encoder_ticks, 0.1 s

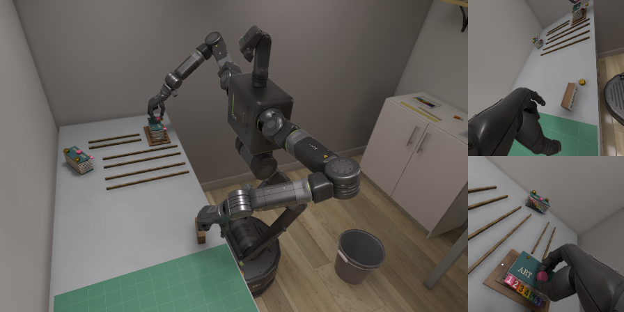R joints 28 108 -57 119 65 -24 38, 341 -475 941, 1 0 -100, 100 -2 1, 16, tips 15 29 125, 24 60 125, 6 61 125, -10 43 56, -22 42 51. L joints 43 100 -59 118 115 -42 -44, 326 378 967, 0 0 -100, -64 77 0, 52, tips 15 -1 124, 15 -93 125, 6 -44 74, -9 -40 66, -21 -39 60. Torso joints 337. Base. Camera 567 1018 1811, -34 -72 -61, -92 39 6
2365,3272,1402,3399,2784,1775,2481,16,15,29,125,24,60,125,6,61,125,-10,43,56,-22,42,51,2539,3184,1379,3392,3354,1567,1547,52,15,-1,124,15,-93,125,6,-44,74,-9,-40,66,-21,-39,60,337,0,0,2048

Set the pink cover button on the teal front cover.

2360,3268,1385,3394,2770,1791,2482,1,17,45,120,23,53,123,6,52,122,-10,43,56,-22,42,51,2539,3185,1380,3392,3354,1567,1547,52,15,0,124,15,-93,125,6,-44,74,-9,-40,66,-21,-39,60,337,0,0,2048
